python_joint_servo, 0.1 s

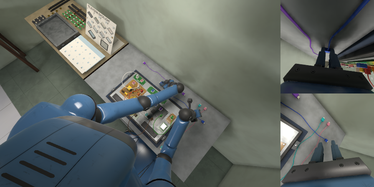R joints -18 14 115 -24 -99 136, 575 -150 159, 54 -25 -81, 61 -55 58, 28. L joints -15 45 33 -44 -89 107, 653 222 18, 4 71 -70, -100 6 0, 17. Torso joints 648. Base. Camera 153 -95 1155, 24 31 -92, 70 -71 -6
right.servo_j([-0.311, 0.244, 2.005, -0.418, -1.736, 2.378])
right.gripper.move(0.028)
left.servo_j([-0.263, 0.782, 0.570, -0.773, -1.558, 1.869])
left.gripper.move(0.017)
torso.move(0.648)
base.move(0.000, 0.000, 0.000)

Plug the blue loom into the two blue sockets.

right.servo_j([-0.307, 0.258, 1.971, -0.423, -1.743, 2.366])
left.servo_j([-0.264, 0.761, 0.640, -0.771, -1.592, 1.836])
left.gripper.move(0.000)
